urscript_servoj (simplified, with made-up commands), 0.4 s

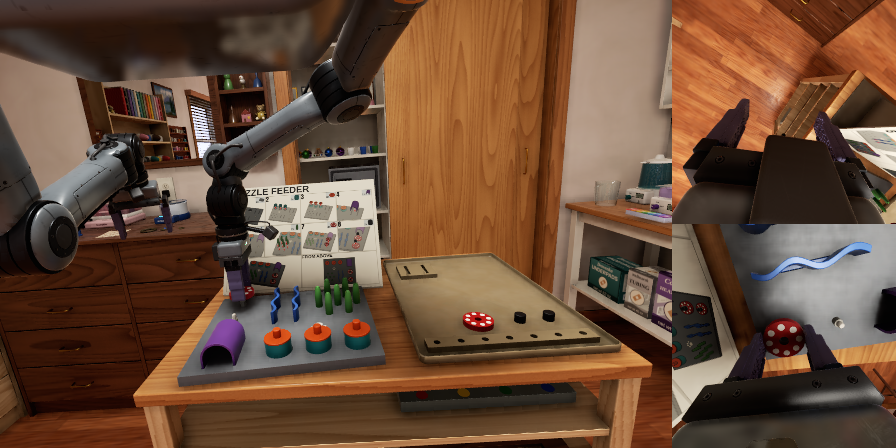R joints 67 -7 -108 64 -67 -14 73, 408 79 61, 0 0 -100, -100 2 0, 55. L joints 12 5 4 101 5 -97 8, 543 326 193, 28 8 -96, 30 -95 1, 94. Torso joints 637. Base. Camera -300 -103 361, 97 -6 -23, -8 -99 -8
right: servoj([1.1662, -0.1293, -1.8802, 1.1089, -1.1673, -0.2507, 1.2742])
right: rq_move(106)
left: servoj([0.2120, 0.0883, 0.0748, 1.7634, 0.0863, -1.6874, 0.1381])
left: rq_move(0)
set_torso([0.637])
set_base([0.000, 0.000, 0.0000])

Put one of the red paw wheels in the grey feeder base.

right: servoj([1.1522, -0.1372, -1.8898, 1.0818, -1.1514, -0.2496, 1.2573])
right: rq_move(133)
